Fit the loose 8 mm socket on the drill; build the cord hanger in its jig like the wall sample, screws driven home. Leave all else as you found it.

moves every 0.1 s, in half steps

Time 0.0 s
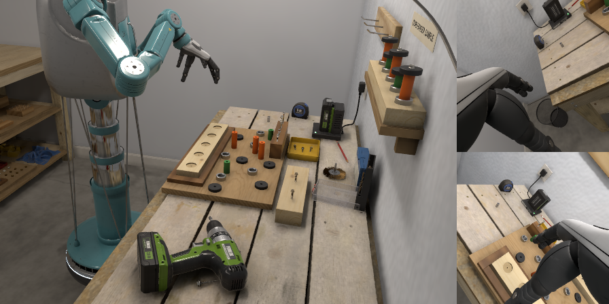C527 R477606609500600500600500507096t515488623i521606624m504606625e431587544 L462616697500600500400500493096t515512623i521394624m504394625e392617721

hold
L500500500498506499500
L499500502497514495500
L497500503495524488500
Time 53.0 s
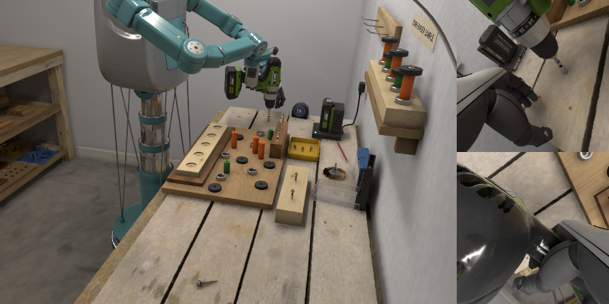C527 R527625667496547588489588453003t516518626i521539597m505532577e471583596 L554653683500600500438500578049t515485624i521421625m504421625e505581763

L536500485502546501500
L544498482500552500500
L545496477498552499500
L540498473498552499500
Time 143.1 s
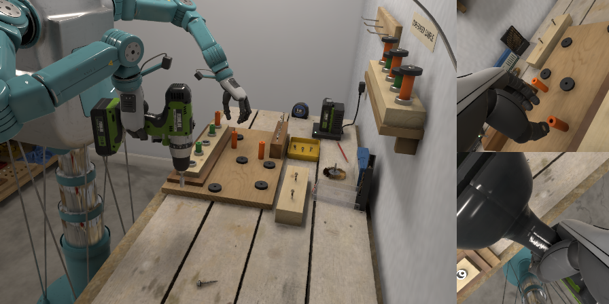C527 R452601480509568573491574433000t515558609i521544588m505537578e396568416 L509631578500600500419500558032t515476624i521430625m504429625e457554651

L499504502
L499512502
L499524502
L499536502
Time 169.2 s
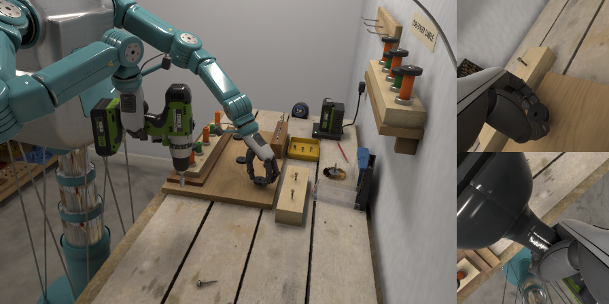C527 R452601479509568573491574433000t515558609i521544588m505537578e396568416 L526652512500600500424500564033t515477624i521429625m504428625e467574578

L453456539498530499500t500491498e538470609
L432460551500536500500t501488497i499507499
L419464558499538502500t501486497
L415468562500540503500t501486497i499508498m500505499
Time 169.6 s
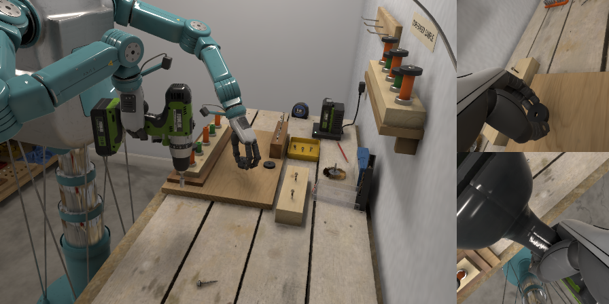C527 R452601480509567573491574433000t515558609i521544588m505537578e396568416 L515644521501600500439501580033t515476624i521429625m504428625e473568602

L415470562500542503500i500509498
L415468562500542503500e498460584
L415468562500542503500
L415470562502542501500
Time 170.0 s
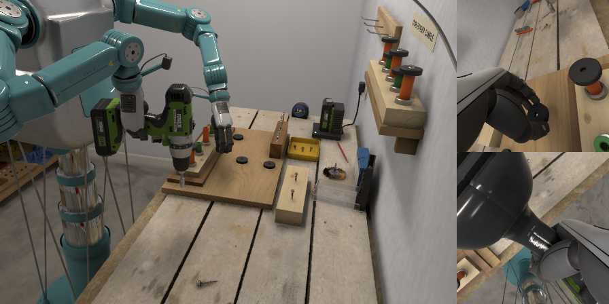C527 R452601480509567573491574433000t514558609i521544588m505537578e396568416 L496637536501600500469500595033t515476624i522429625m504428625e472560621

L418472559500540503500
L427474554500536503500
L439478546500532503500
L455484533502524501500e490478528
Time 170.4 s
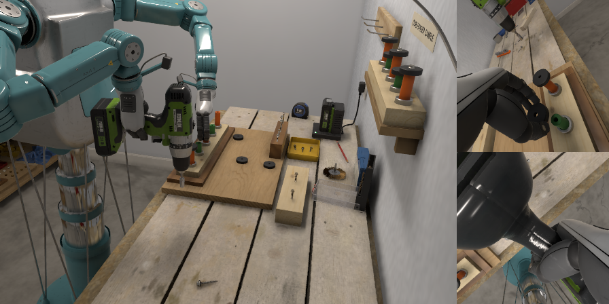C527 R452601480509567573491574433000t514558609i521544588m505537578e396568416 L482632546500600500493500600033t515476624i522429625m504428625e468555634

L473490520500514500500
L488496508t500488498i499507499
Lt500491498i499505499m501504499
L499500502
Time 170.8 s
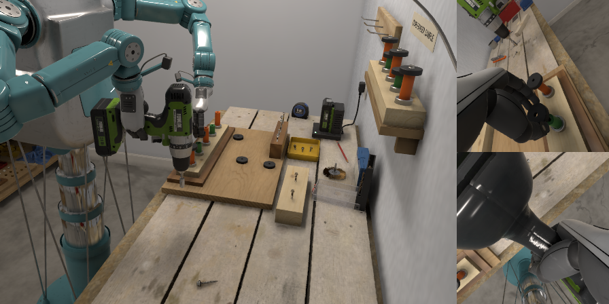C527 R452601480509568573491574433000t514558609i521544588m505537578e396568416 L479631548500600500497500600033t515476624i521429625m504428625e468553636

Lt500491498
hold
L496510502499500502500
L493522502496500502500
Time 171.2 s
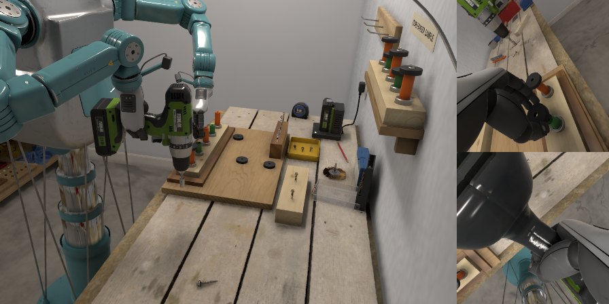C527 R452601480509568573491574433000t514558609i521544588m505537578e396568416 L479632548500600499497501600033t515477624i521429625m504428625e468553636

L496526502496500502500
L499522502
L497518500
L497516500
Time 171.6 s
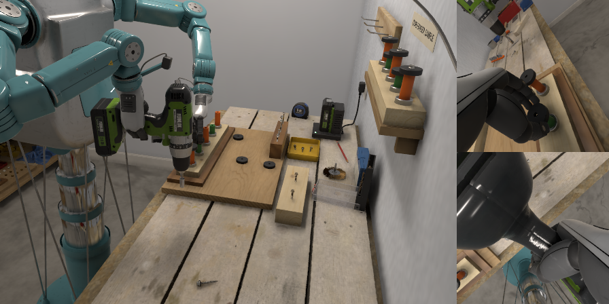C527 R452601480509568573491574433000t514558609i521544588m505537578e396568416 L479636548499600498497502600033t515477624i521429625m504428625e467556635

L499512502
L499508502
L499504502
hold
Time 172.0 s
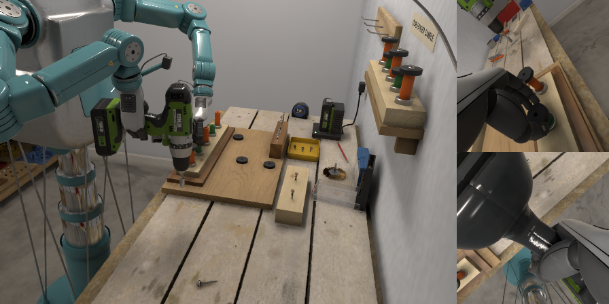C527 R452601480509568573491574433000t514558609i521544588m505537578e396568416 L479638548499600498497502600033t515477624i521429625m504428625e467557635

hold
Lt500494499i500503499m500502499
Lt500499500i500501500m500501500
Lt500501500i500499500m500499500
Lt500501500i500498500m500498500
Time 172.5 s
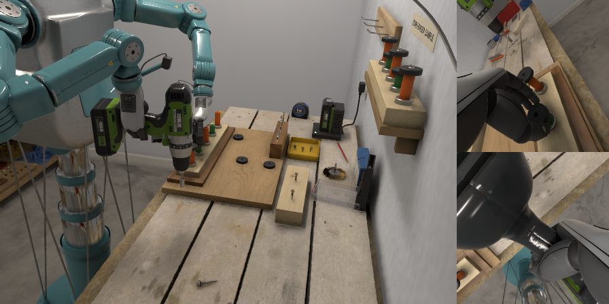C527 R452601480509568573491574433000t514558609i521544588m505537578e396568416 L479638548499600498497502600035t515478624i521428625m504427625e467557635

Lt500502500i500498500m500498500
Lt500502500i500497500m500497500
Lt500507500i500494500m500494500
Lm500495500
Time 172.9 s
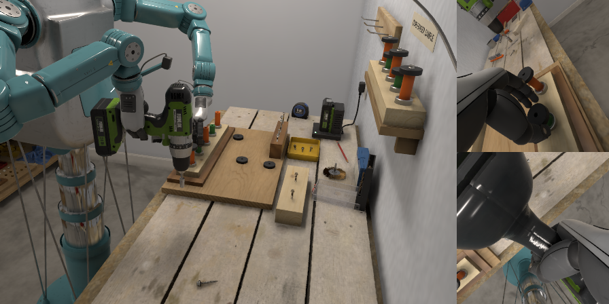C527 R452601480509568573491574433000t514558609i521544588m505537578e396568416 L479638548499600498497502600042t515481624i521424625m504423625e467557635

hold
hold
L502496501
L504486501t501501500
L516480503
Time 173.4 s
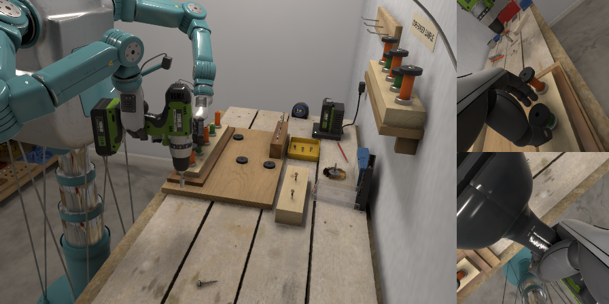C527 R452601480509568573491574433000t514558609i521544588m505537578e396568416 L479638548499600498497502600050t515485624i521421625m504420625e467557635

L539482506
L564490511
L581500512501500498500
L591508513
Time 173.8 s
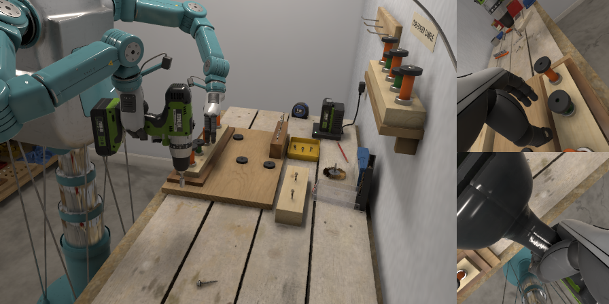C527 R452601480509568573491574433000t514558609i521544588m505537578e396568416 L491635549499600498497502600050t515486624i521421625m504420625e468557634

L594512512503500500500
L589516514
L578518512e510522459
L559522510
